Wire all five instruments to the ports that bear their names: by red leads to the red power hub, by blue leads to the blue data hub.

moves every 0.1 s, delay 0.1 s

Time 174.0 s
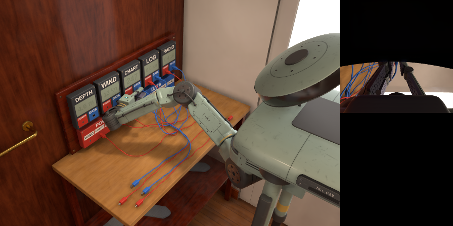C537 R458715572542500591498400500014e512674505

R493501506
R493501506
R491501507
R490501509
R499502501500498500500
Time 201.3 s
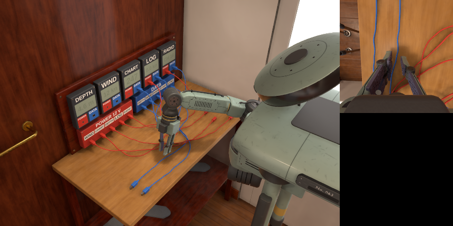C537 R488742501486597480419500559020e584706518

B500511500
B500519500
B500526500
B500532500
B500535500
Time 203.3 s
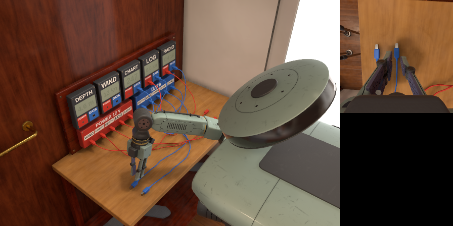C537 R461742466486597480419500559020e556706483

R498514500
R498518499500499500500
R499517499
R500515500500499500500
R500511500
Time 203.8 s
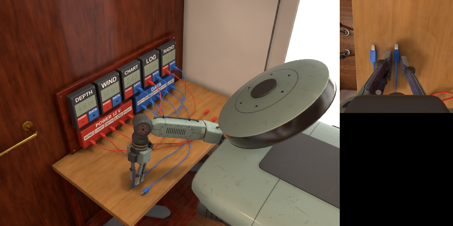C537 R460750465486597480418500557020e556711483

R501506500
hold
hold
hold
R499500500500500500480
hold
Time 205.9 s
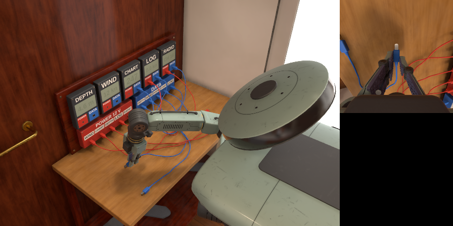C537 R454738485482595525439469573014e553695485

R493487530525517503500
R493485530525518503500
R493485529525518504500
R493485530525518504500e472476501
R493484530525517503500e467465498
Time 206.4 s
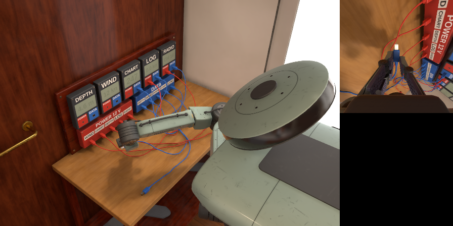C537 R450730501492573568465434567014e542684486

R494483529525518503500e462467496
R495484528524518503500
R494484529525518503500
R494484529525517503500
R494484528525518503500e458499495
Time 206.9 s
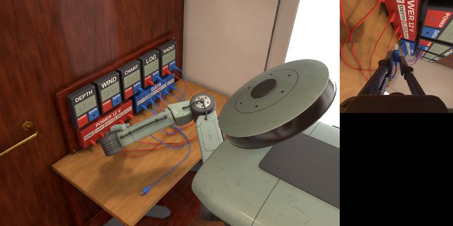C537 R447722516515536592487408538014e521675484

R495486528524518503500e452486487
R495486529523517503500e450479482
R494484533521515502500e454486481
R494488533515511502500e468501489
R495496531508505501500e484510497
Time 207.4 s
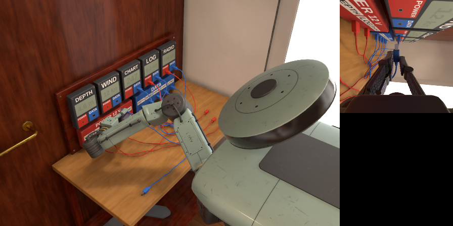C537 R443714533541501591498400502014e499671477

R495502525
R493504517
R493503510
hold
hold
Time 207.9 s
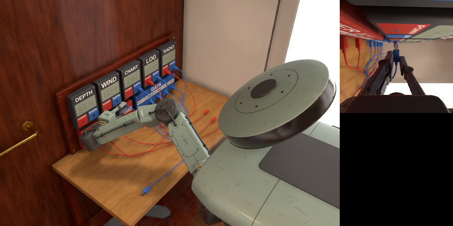C537 R440714541542499591498400500014e496675476

hold
R500500500
R499500501
R497500502
R496501503
R496501504499500500500
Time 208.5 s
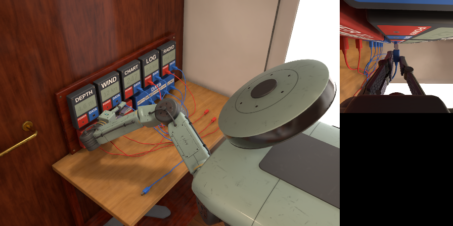C537 R440714541542499591498400500014e495675476

R496501504
R496500504
R496500503
R496500503
R496499503
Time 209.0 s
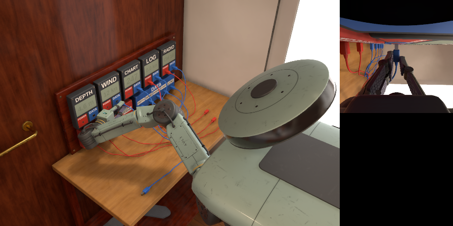C537 R438715543542500591498400501014e493676476

R496499503
R496500503
R496500504
R495500504
R495500504
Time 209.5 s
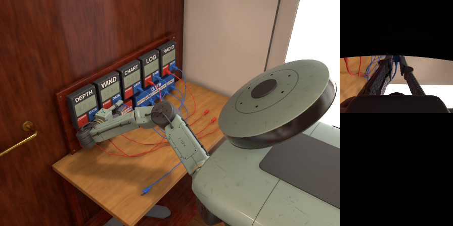C537 R436715544542500591498400501014e492678475

R494500505
R494501506
R493501506
R493500506
R493500507
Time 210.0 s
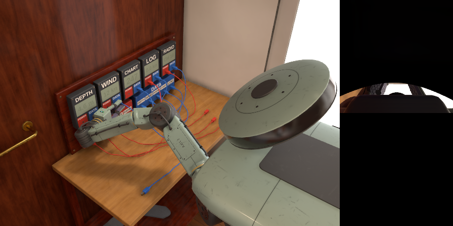C537 R435715545543500590498400501014e490679475

R491500508
R499502501500500500500
R500501501500498500500
hold
hold
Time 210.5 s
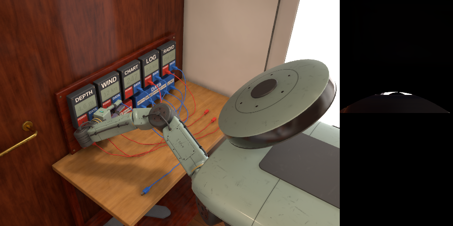C537 R435715545543500590498400501014e490679475

hold
hold
R500500500500500500500
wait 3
R500500500500500500510
R500500500500500500506
hold
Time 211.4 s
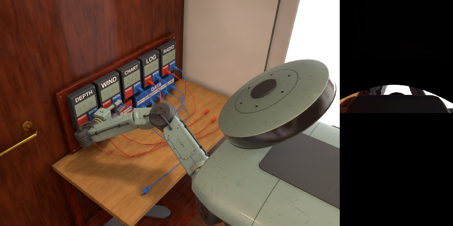C537 R435715545543500590498400501018e490679475

hold
hold
R497499493500499500500
R494499482
R503496474500499501500
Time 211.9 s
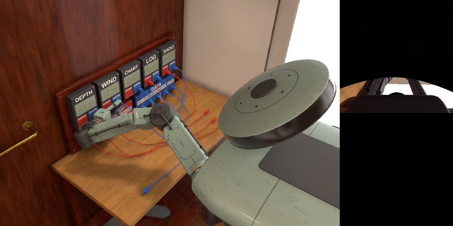C537 R434715542542500591498400501020e490678475

R520491471500501502500e517479503
R536488473499505506500e519462497
R544488475499509512500e517453490
R549494486498514518500e522464494
R553501500497517522500e532482504
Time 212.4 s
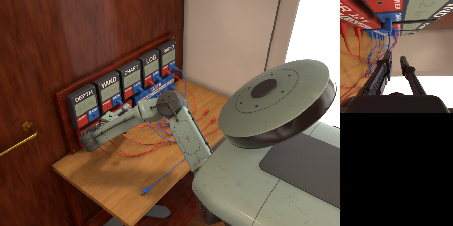C537 R451710529550509586515401502020e500661473

R553508515497518524500e538496511
R549512523497518524500e539504513
R547515527497518524500e539508513
R546516528497518524500e539509511
R545515528497517523500e540508508
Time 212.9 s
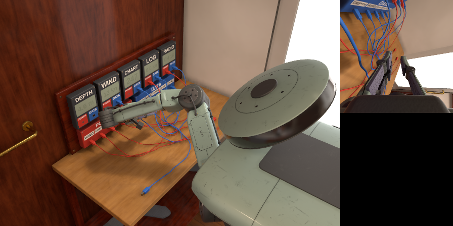C537 R477716540564539566555417495020e521662479

R543514528497516523500e539508506
R544515529497517524500e540511505
R543515529498517524500e539512504
R544516529498517524500e537514503
R543515528498516523500e536514501
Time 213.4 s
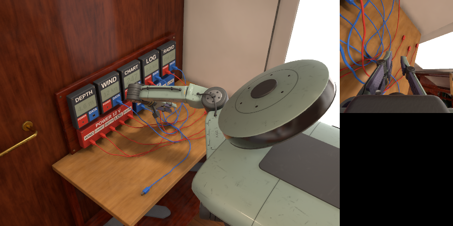C537 R500724555558569544581446477020e541668482

R543515528497516523500e534516500
R542514528497516524500e531518499
R542514528498516524500e527519499
R542514529498516523500e521520499
R541514528498515521500e514520501
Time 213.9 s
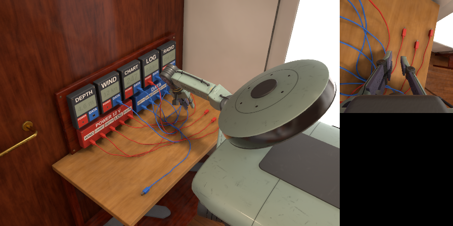C537 R523732571533591525586482453020e555678482

R538514526499513519500e508520503
R534514523499510514500e501516503
R529514520500506509500
R520514515500503504500
R514514510
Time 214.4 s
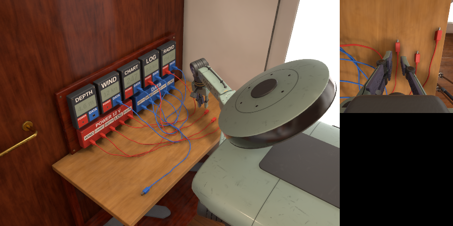C537 R540739582514597518579500439020e555687484

R506509506
hold
R500500500
hold
hold
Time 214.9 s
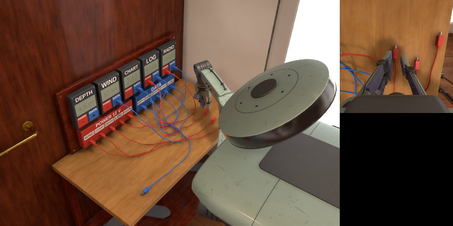C537 R541742583515597519579499439020e553688484

R500505500501499500500
R500514500
R500519500500498500500
R499519500
R500515500
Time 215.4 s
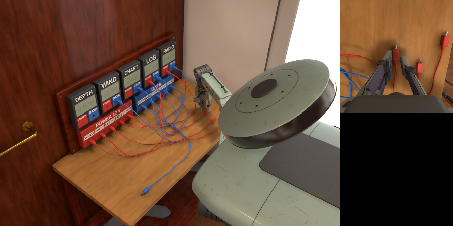C537 R541749583515597519581500441020e555692484

R500512500
R499507500
R499503500
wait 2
R500501500500500500480
hold
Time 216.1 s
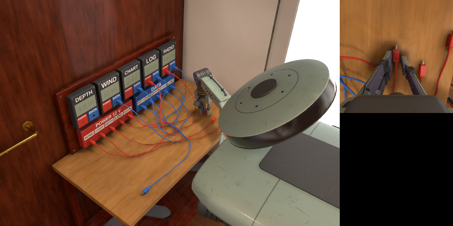C537 R541752583514597519581500441020e556693484

hold
hold
hold
hold
hold
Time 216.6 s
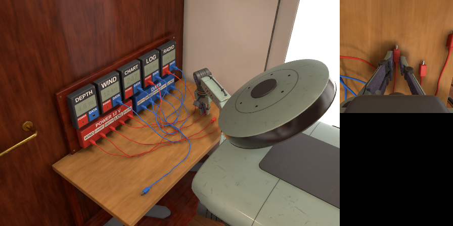C537 R541752583514597520581500441014e556693484

hold
R500498500
R500487498
R498475494500498500500e511484496
R493469483500493500500e524479490
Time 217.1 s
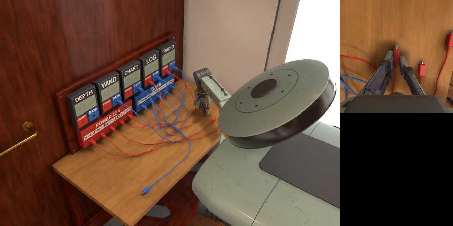C537 R541748583514597520581500441014e558690483

R485468475500487500500e532479485
R473471475499479501500e524483488
R462473478499473501500e513486492
R457475482499471500500e503488496
R456475484499471500500
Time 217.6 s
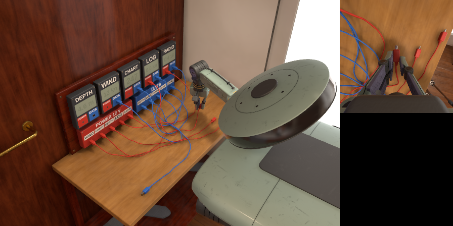C537 R528733571507597524596500472014e568681478

R454474484499470500500
R454475483500470500500
R455476483500471501500e490491503
R455475484500471501500e487491503
R455475484500471500500e483491504
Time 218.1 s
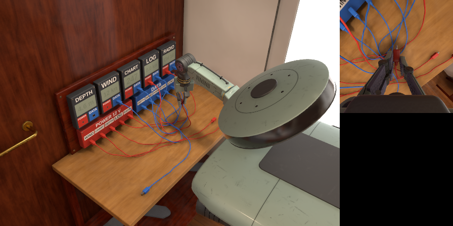C537 R505719562494597524597500525014e563677479

R454476484500470500500e479491505
R453477485500470500500
R453480487500472500500
R449487492500476500500
R450496499500482500500
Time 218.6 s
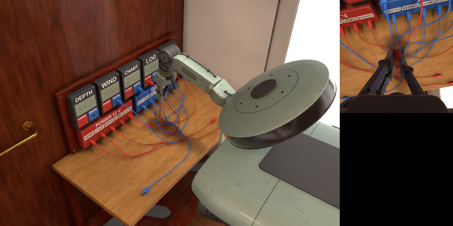C537 R480707555483597518570500571014e549674482

R454505505500490500500
R461510510e460502504
R470510511
R477507511
R484505510
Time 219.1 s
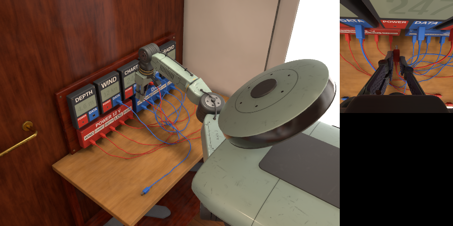C537 R459710558481597514561500579014e527675484

R489501508
R494499504
hold
R500500501
hold
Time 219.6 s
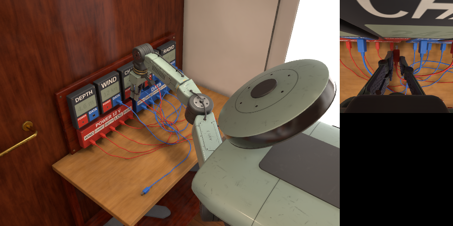C537 R454711561481597515561500579014e522676484

R500500500
R500500500
R498500501
R496500502
R495500503
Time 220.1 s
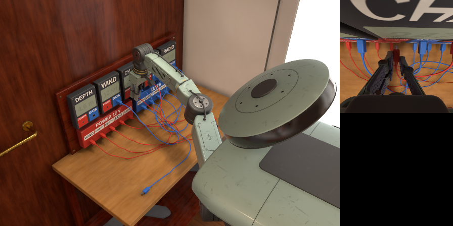C537 R454711561481597515561500579014e520676484

R496500503
R496500503
R497500503
R496500503
R496500503
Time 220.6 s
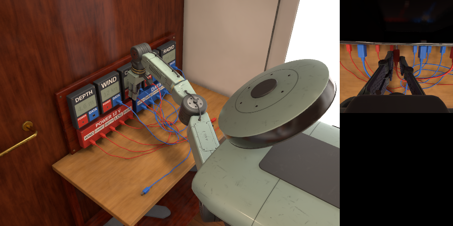C537 R452711563481597515561500579014e515676483

R495500504
R495501504
R494501505
R493501505
R492501506
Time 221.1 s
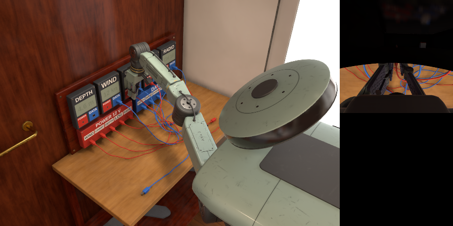C537 R451711563482597514561500579014e508675481

R491501507
R492501506
R500501501500500500500
R500500502501500501500
hold
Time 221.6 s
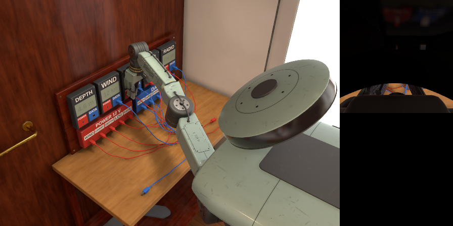C537 R450711564482597513561501579014e505675480

hold
hold
hold
R500500500500500500500
hold
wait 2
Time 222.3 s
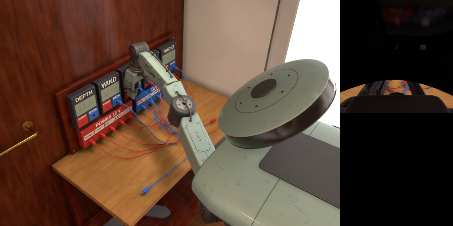C537 R450711564481597513561501579014e506675480

R500500500500500500510
R500500500500500500506
hold
hold
hold
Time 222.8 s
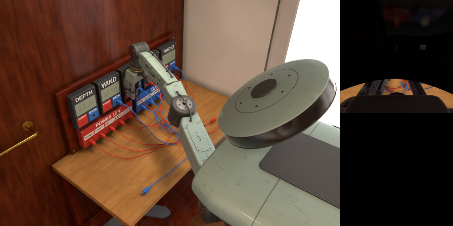C537 R450711564481597513561501579020e506675480

R502492500501500500500
R504481499502500501500
R512475496501501501500
R524476492500502500500
R536487493500508500500
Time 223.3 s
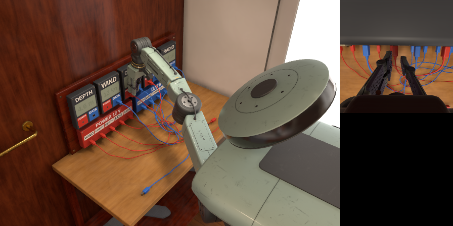C537 R455702562481597515562500578020e515671482

R545503497500516500500e562501507
R549516501499523500500e559505503
R549520502499527501500e551507501
R550521503499529501500e546508498
R550521503499530500500e540506496
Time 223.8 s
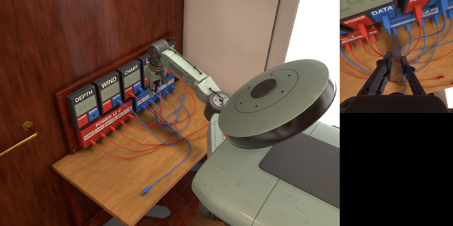C537 R481708562488597522589500546020e544674483

R547521503499529500500e534506495
R549522503499530500500e532506494
R549521503500529500500e529507494
R549520503500529500500e526506494
R547520503499529500500e522505493
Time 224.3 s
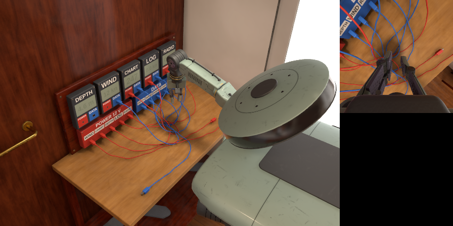C537 R506719564501597525600500495020e561677480

R548521503499529500500e519505494
R548521503500529499500
R548521503500529500500
R548520502500528500500
R545520502500526500500
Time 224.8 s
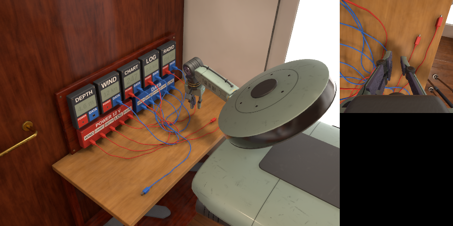C537 R532730566513597520583501445020e571681477

R540519502500521499500e510506496
R533518502500513499500e509505496
R525517501500507500500
R516516501
R509512501
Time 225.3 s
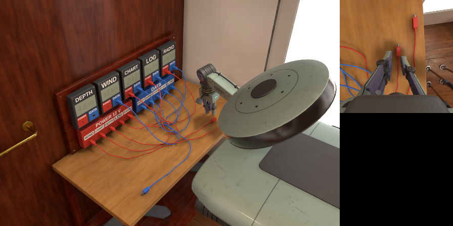C537 R547740566517597517569500427020e576686475

hold
hold
hold
R500500500
R500502500
R500510499
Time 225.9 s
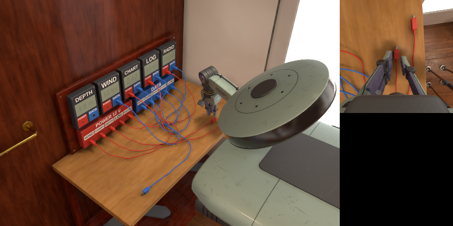C537 R548741567517597517569500427020e576686474

R500517499
R500520499
R499518499
R500514499e501504501
R500511500
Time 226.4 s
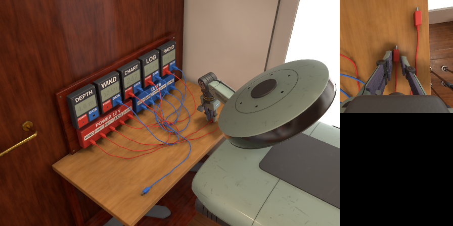C537 R548751566517597517569500428020e577691474

hold
R500502500
hold
hold
R500501500500500500480
hold
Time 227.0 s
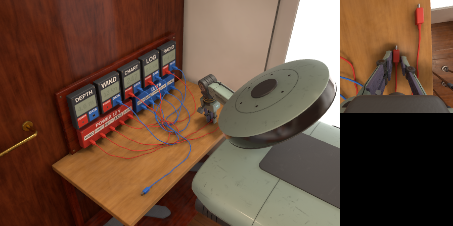C537 R548752566517597517569501428019e577691474

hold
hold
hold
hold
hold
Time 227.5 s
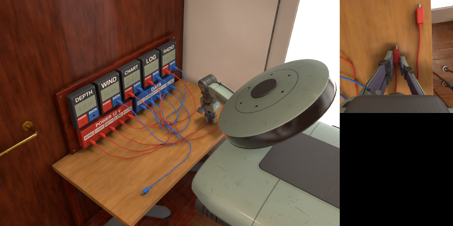C537 R548752566517597517569501427014e577691474

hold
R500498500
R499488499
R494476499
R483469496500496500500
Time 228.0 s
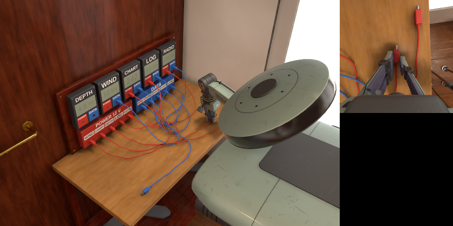C537 R547747566517597517569501427014e577689474

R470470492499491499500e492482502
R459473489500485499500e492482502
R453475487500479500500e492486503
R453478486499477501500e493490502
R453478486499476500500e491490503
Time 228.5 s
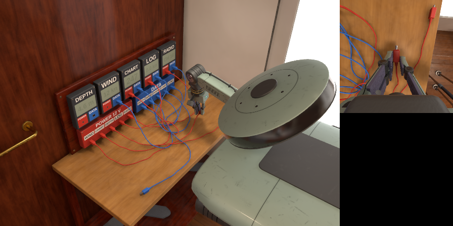C537 R527733560512597521587500450015e574681475

R451478486500475500500e488490504
R450478486500475500500e486492505
R452479486500476501500e485492506
R451479485499476501500e483492506
R453479486500476500500e481493506
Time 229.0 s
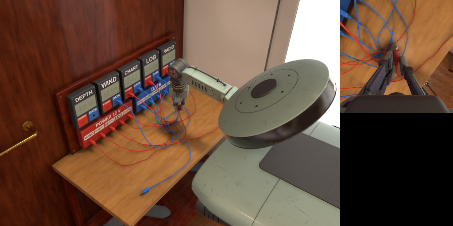C537 R501721552502597524600500494014e566676478

R452479486500476500500e479493506
R452478486500475500500e476493507
R452478486500476500500e473493507
R452479485500476500500e472493506
R452480485500476501500e471494506
